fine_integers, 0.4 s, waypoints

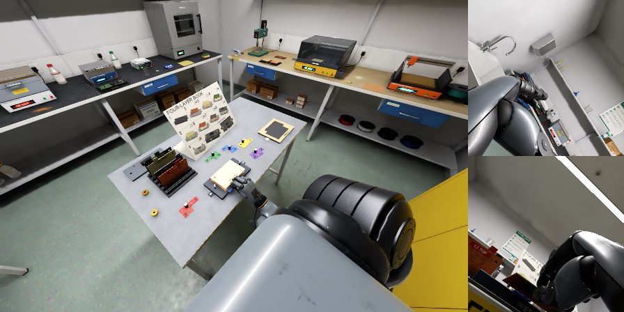R 402 -331 48, 97 9 -25, 25 4 97, 0, tips 16 32 125, 23 42 114, 6 44 115, -13 38 59. L 298 521 451, 83 -53 15, -54 -84 1, 96, tips 17 13 122, 29 -106 123, 6 -107 125, -18 -107 121. Base. Head -44 47. Camera 108 -56 663, 49 -47 -73, -69 -72 0
40247,-33051,4841,13268,14723,11284,0,1633,3174,12475,2331,4240,11426,560,4401,11522,-1304,3780,5948,29763,52059,45066,17391,-4994,20180,9600,1685,1262,12196,2906,-10595,12350,560,-10687,12460,-1799,-10703,12098,0,0,0,-7681,8228

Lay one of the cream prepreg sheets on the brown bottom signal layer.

40299,-33000,4480,13617,15119,10964,4,1871,5470,11751,2243,3294,10726,560,3666,10942,-1307,3781,5940,29730,52086,45063,17387,-4994,20183,9600,1683,1261,12197,2905,-10594,12350,560,-10686,12460,-1800,-10705,12098,5,0,3,-7678,8228
